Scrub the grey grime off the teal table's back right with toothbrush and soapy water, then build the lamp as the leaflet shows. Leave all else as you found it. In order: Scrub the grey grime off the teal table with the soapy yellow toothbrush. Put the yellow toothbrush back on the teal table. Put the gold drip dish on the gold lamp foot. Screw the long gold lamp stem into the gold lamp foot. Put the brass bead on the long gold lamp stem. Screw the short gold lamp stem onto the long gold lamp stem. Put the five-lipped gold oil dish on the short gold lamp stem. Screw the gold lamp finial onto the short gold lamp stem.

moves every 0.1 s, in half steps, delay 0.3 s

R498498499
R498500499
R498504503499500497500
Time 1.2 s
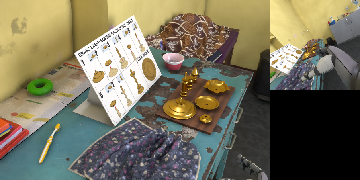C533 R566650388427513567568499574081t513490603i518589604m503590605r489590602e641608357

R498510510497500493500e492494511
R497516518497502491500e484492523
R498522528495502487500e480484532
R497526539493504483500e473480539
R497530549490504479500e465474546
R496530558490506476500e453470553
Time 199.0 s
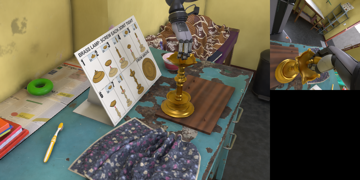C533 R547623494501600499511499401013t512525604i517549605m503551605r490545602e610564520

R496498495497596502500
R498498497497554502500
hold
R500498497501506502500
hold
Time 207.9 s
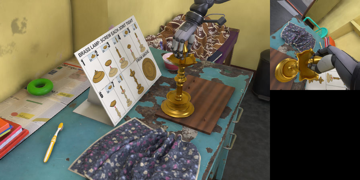C533 R546623494500600500425500434014t513525604i518551605m503551605r489546602e631567532

R500498497500370500500t499495500i500503500m500504500r500505500
R501498494498360501500t500497500m500504500
R501496494498356501500m500502500
R501498494497356500500m500503500r500503500
R500498497499356498500i500501500m500502500r500508500
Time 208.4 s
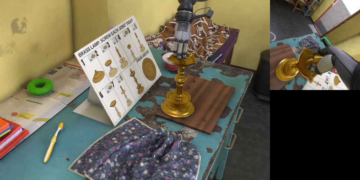C533 R546623495501600501485501401023t513520604i518556605m503556606r489550602e620564527

R500498497500356500500
R502498499500358500500i499502500
R502498499502358499500
R501498502503358500500
R500496500503356500500e492454463
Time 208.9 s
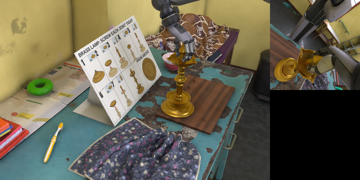C533 R545623494499600499581500441026t513520604i518557605m503559606r489558602e598565508

R500496500503356500500
R500494500503356500500
R500496500502356499500t500501500
R500496500500358500500
R502498499500358500500
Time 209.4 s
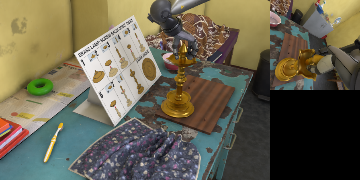C533 R545623494500600500590500544027t513520604i517558605m503559606r489559602e593560498

R502498496500358500500
R501498494500358500500
R501498494500358500500
R501498494500358500500
R504498495500358500500
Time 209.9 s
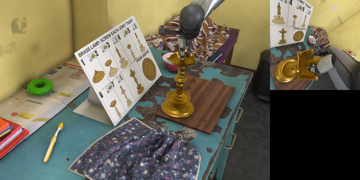C533 R545623494500600500503500600026t513520604i517558605m503559606r489559602e602550506

R505498494500358500500
R504498495501388502500
R501498494501434504500e547544539
hold
R499500496500494500500
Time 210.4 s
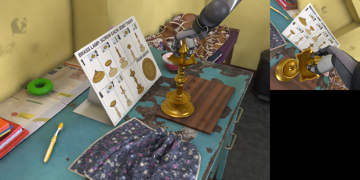C533 R545623494501600500413501550026t513520604i517558605m503559606r489559602e621554524

hold
hold
hold
hold
Rt500504500i500496500m500494499r500495500
hold
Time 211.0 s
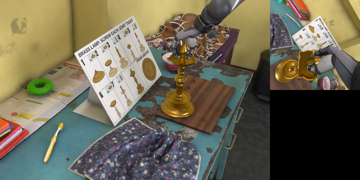C533 R545623493500600500405500533026t513520604i517558605m503559606r489559602e627559529

Ri500496500m500494500r500494500
Rt500501500i500496500m500495500r500494500
Rt500498500i500496500m500495500r500494500
Ri500496500m501500500r500494500
R502498499i500495500r500494500
Ri500495500r500494500
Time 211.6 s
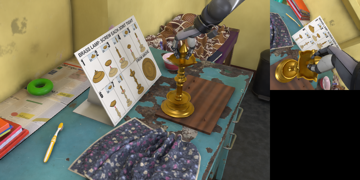C533 R545623493500600500406500533018t513523604i517554605m503553605r489553602e627559529

Rt500502500i500499500m500498500r500498500
Rt500508499i500497499m500496499
Rt501512497i500494497m500495498
Rt500510498i500495498
Rt500510497i499494497
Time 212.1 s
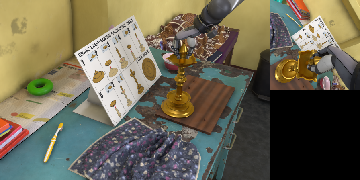C533 R545623493500600500406500533018t513521604i518550606m504553606r489544603e627559529

R502498499500502500500t500512496i499493497m500495498
R502498499500514500500
R500498500500556500500t501512497i500492498m500494498r500499500
R498498501500600500500
R498498501502630499500t501513496i499491497m500493498
R500498503503640500500t501516495i499490496
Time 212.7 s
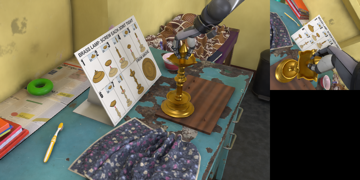C533 R545623493500600500407500538014t513525604i517550605m504552605r489545603e626558529

R501498502501642502500t501518494i499490496m500493497
R504498502501642502500t501519494
R504498502501642502500
R506498501500642500500
R506498498500642500500
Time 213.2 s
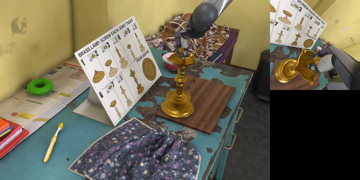C533 R545623494500600500480500598013t513524604i518549605m503551605r489544603e609549512

R506500498500642500500
R506500498500642500500
R508498497500642500500
R506498495500642500500
R506500495500642500500
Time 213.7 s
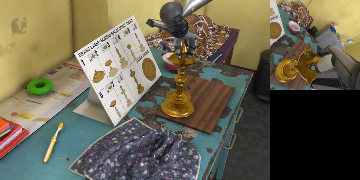C533 R545623495500600500578500563013t513525604i518549605m503551605r489544603e596554499

R505500494500642500500
R505500494500642500500
R502500493500642500500
R502500493500642500500e577504595
R501500494498642501500
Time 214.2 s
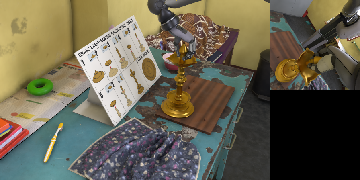C533 R546623495500600500592500461013t513525604i518549605m503551605r489544603e594563501

R500498493498644501500
R498498494498644501500
R498500494498642501500
R496500495500632503500
R496500495500622503500t500517494i499489496m501491497
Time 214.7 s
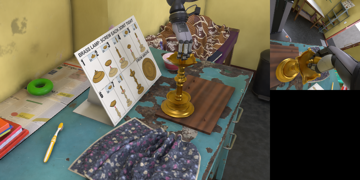C533 R547623494501600501509501400013t513525604i518549605m503552605r489544603e610563520

R496498495498592504500
R496498495498552504500
hold
Rt500515495i500491497m500492497
Rt501517494
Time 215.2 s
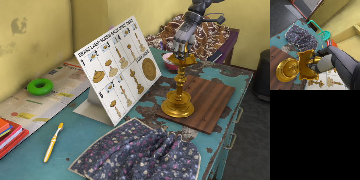C533 R546623493501600500428501431013t513525604i517549605m503552606r489544603e630564531

Rt501519493i499490496m501492496
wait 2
Rt501513496i500493498m500494498
R500498500501490502500t500504499i500498499m500498499
R501500502502454499500t500499500i500501500m500501500r500501500e481510494
R504500502502414499500t500498500i500502500m500502500r500503500
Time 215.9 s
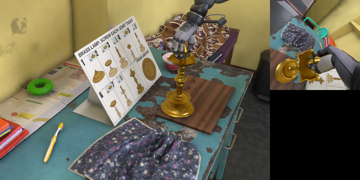C533 R546623493500600500424500434013t512525604i517549605m504551605r489544603e631565532

R504500502502384499500t499497500i500503500m500503500r500504500
R503500500498368501500t499495500i500504500m500505500r500506500
R502498499497362500500t500497500i500506499m500505499r500510500
R500498497497360500500i500505499m500504499
R500498497497360500500m500501499r500508500
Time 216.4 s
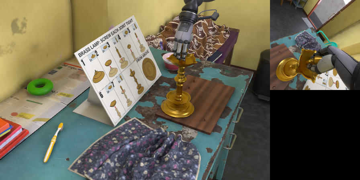C533 R546624494501600502466502406020t513522604i518554606m504555606r489547602e625565529

R500498497499362498500i500501500
R502498499500362500500m500499500
R500498500502362499500
R498496501502362499500t500501500
R498496501502362499500
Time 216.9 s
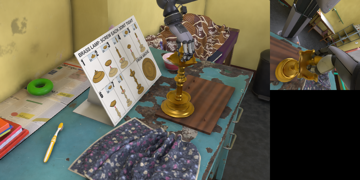C533 R546624495500600500565500424027t513520604i518559605m504559605r489558602e602564513

R497496500503360500500e488466464
R497496500503360500500
R497496500503362500500
R496496498502362499500
R496498498500362500500
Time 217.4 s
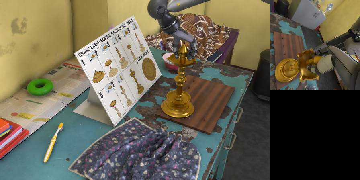C533 R545624495500600500598500519026t513520604i518559605m504558605r489559602e593563500

R496498495500362500500
R500498493500362500500
R500496490500362500500
R502498489500364500500
R502498489500364500500
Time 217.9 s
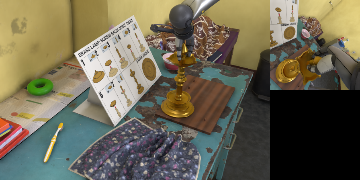C533 R544624495500600500532500595026t513520604i518559605m504558605r489559602e598553503

R504498489500362500500
R507498490500366500500
R507498490501400502500
R505498494501446502500
hold
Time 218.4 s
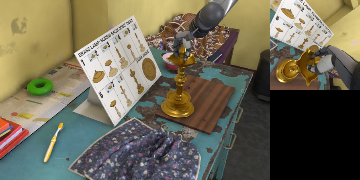C533 R544624493500600499434501575026t513520604i518559605m504558605r489559602e614551518

hold
hold
R500498500500500500500
hold
R500498497t500508501i500496501m499496501r499496501
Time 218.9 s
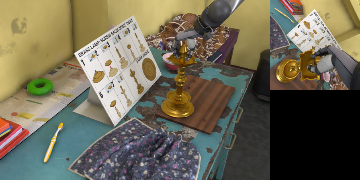C533 R545623492500600500413500549026t513520604i518559605m504558605r489559602e623556526

Rt500512499i501495500m500493497r499492498
Rt501518495i501494499m500493497
Rt502518493i500492498m501493497r501493498
Rt501518493m501493497r501493497
Rt500518492i499495499r501493497
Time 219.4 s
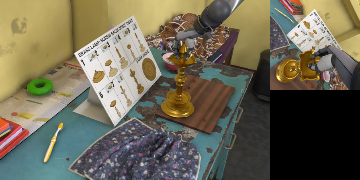C533 R545623492500600500413500549016t513527605i518555605m503555605r488554602e623556526

Rt498518492i500494499r501493497
Rt498518491r501493496
Rt497518492r501493496
Rt497517491i499497499m500493497r501494496
hold
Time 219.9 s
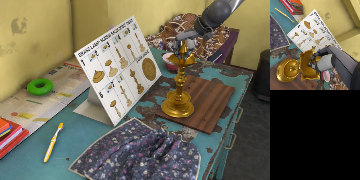C533 R545624492500600500413500549008t514532603i518548604m504556604r490544598e623556526

hold
Rt501516492r501494496
hold
R498496501500510500500t500516492
R497496500500530500500t496516493i499496499r499498499
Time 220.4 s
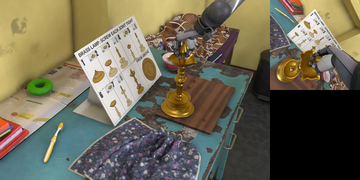C533 R545624492500600500413500549008t514532602i518547604m503556604r491539595e623556526

R497496500502560499500t493515493m500495498r499500500
R494496502502596499500r499501500
R495496506502626499500
R496496508501640502500
R499498508503646500500t500515493r500499499
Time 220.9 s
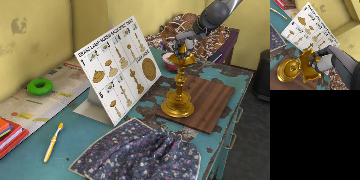C533 R545624492500600499426501567007t515532602i518548604m503556604r491537594e619554523

R502498509503646500500
R504498509502646499500i500497499
R506496508500646500500t498515493i500498499r500499499
R509496506500646500500r500498499
R511498504500646500500t497515493
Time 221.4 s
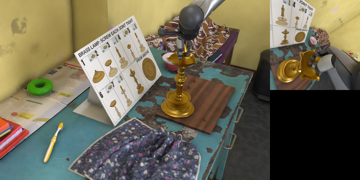C533 R543624494500600500521500598007t514532602i517547604m503556604r490538594e602550505

R512498503500646500500
R513496500500644500500t500514494
R513496498500644500500
R514498495499646498500r500499499
R512498493497646500500t499514493
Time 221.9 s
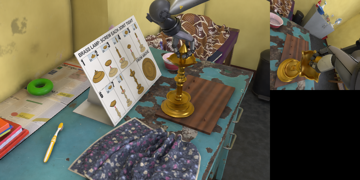C533 R544624496499600500597501525008t514532602i518548604m503557604r490536593e593560498

R511496492498646501500t498514493r501498498
R510498490500644500500t497514493e585498599
R508496487500646500500e600502602
R505496486498646501500
R502496486498646501500
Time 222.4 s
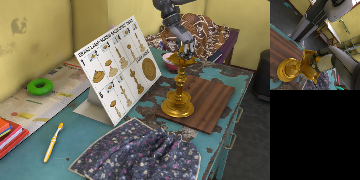C533 R547624496499600501566501425007t514533602i518548604m503557604r491535592e599563508

R499496486497642502500
R495496486498632501500t503514494
R492498489497620502500t504513494r501498499
R490496490497586502500t505513494i500501500m500492497r501498498
R492496493498548504500t501511495
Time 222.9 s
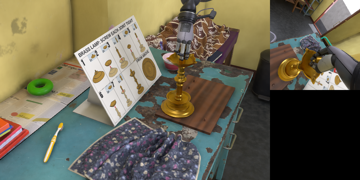C533 R548624494501600502463502407007t511533601i518546604m503558604r491535591e622564528

Rt497509496m500495498r501498498
Rt494507497
hold
hold
R496498501503498500500t498504498m500497499r501499499
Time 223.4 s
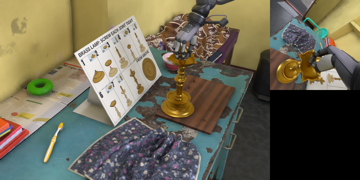C533 R547624493500600499424499435003t517536600i518547604m503556603r491535591e633568533

R497498502504490499500t500501500m500499500r500499500
R498498504504458499500t500499500i500501500m500501500r500501500
R500500507504424499500t499498500i500503500m500503500r499503500e457488483
R499500508502394499500t499496500i500504500m500504500r499504500
R499500508502376499500
R496498505500366500500t497493501i500505500r498506504
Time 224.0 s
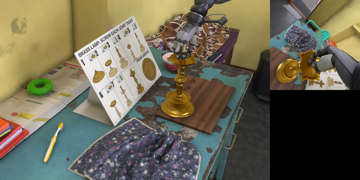C533 R547624493500600500434500425005t518535601i518548604m503557604r491535591e631567533

R497498502498362501500t497493501i500504500m500499500r498507504
R497498502497362500500t497494501i500504500m500496500
R497500502499362498500t499498501i500502500r499506502
R496500501500362497500t499497502i500501501m500498501r499509504
R496500501502362499500i500501501r500508504
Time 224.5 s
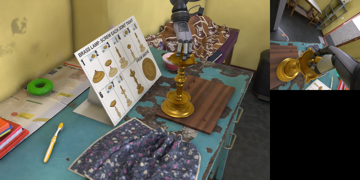C533 R547624495500600501521501402018t515527601i518555604m503560604r488543595e613564523

R494498499502362499500
R494496499502364499500
R495496496502364499500e477476452
R495496496502364499500
R495498496502364499500
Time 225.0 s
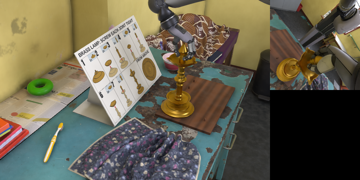C533 R545624496499600500595501468022t514523603i518557605m503558605r488552599e595565504

R496498495502366499500
R497498492502366499500
R498496491502366499500
R500496490502366499500
R500496490500366500500
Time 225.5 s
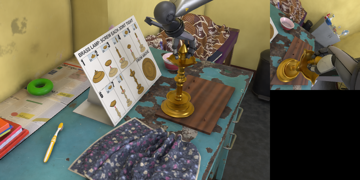C533 R544624495500600500576500565022t514523604i518557605m503557605r488553599e594558499

R502498489500366500500t499499500r500502501
R504498489500366500500i500501500m500501500r501504502
R506498488500394500500t499498500r501505502
R506498491500438500500t499498501
R502498493
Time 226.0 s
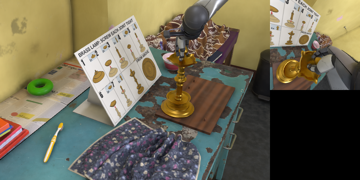C533 R543624494500600500484500599022t514523604i518557605m503557605r488554600e604551508

Rr501501501
hold
Rt500502500i500499500m500499500r500499500
Rt499509500i501496500m500496500r499494500
Rt501518495i501494500m500492497r499492498
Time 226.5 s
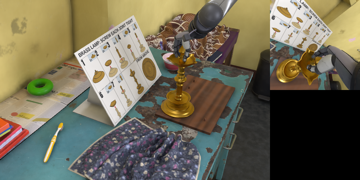C533 R544624493500600500448500586025t513520604i518558605m503558605r489558602e611551516

Rt502519494i500494499m500492497r500492497
Rt503519493i499494499m501492497r501492497
Rt502519491i499493498m501492497r501493497
Rt500519491r501493496
Rt497519489i500494498r501493496
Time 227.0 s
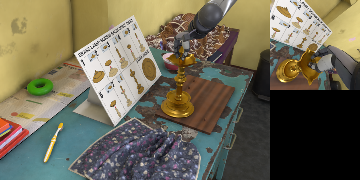C533 R544624493500600500449500586010t514531603i518552605m503556604r489550600e611551516

Rt495518488i500494498r501493496
Rt494517488r501493496
Rt494517489
hold
hold
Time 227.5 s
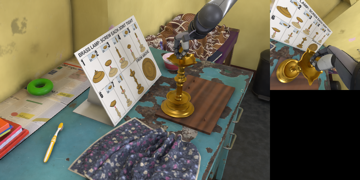C533 R544624493500600500449500586000t517540599i518548604m504555604r489546598e611551516

R503496500500516500500
R501496502498534501500
R501496502498546501500
R501496502497548500500
R501496502499538498500
R503498498500496500500t498517490i499494498
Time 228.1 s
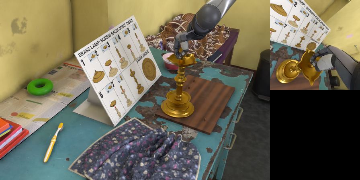C533 R543624493500600501459499591000t517540599i518547604m504555604r489546598e610550514

hold
Rt497517490
Rt495513492
R504498499498500501500t495512493
R504498499498502501500r501494497
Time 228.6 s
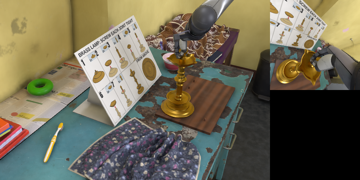C533 R543624493500600501468499595000t517541599i518547604m504555604r489546598e607550512

R503498500498512501500
R503498500498524501500
R503498500498536501500
R504498502498542501500
R504498502498542501500t499512493i500493497
R506498501498540501500t498511494
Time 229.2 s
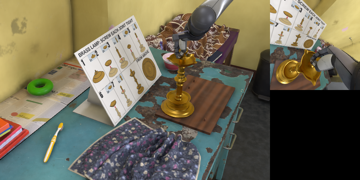C533 R543624493500600502473498596000t516540599i518547604m504555604r488546598e606550511

R507496500498534501500
R506496498498526501500t497512494
R506496498497518500500t497513493
R506496498497512500500t496512493i499494498
hold
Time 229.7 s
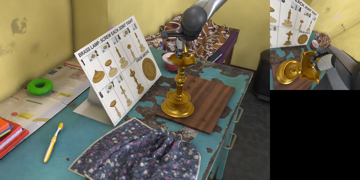C533 R543624494499600501502499600000t516540599i519547604m504554604r488547598e602550506

hold
Rt500511494i499493498
Rt499512493i499493497
hold
Rt498511494i499492497
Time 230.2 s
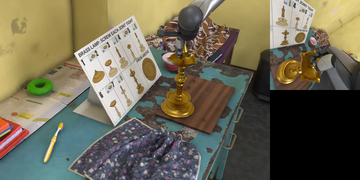C533 R543624494500600501510499599000t516540599i518546604m504554604r488547598e601551505

Rt497511494r502494497
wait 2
Rt500506497i500495498m500496499r501496498
Rt500501500i500499500m500499500r500499500
Rt499498500i500502500m500501500r500501500
Rt499497500i500503500m500503500r499503500
Rt499497500i500504500m500503500r499504500
Rt498492502i500509500m500506500r499507501
R503498498t496477505i500517501m500514501r500513503
Rt495471505i500516501m499512501r501514503
Rt496475503m499506501r502512503
Rt498490501m499500500
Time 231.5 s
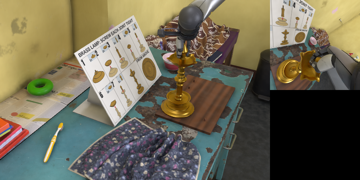C533 R543624494500600500510500599007t517536599i518551604m504558604r487552598e601551505

Rt500499500i499502500r501504501
Rt500503500
hold
hold
hold
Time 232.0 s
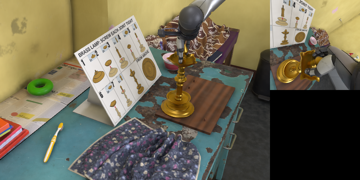C533 R543624494500600500510500599045t512510604i517567605m503568605r489568602e601551505

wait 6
R503494498
R506472498
R510444500501500502500
R517410502501500504500
R527390510501500512500
R548402537502500533500
R567428562504500555500e622516608
R575458573505500566500
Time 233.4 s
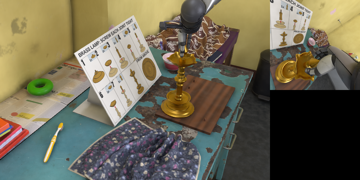C533 R544616494499600501510499599044t512511604i517568605m503568605r489568602e604548507

R573474570503500568500
R562484559504500565500
R552488546503498558500e594724562
R546490541503500553500e580738523
R543492543504502545500e574702492
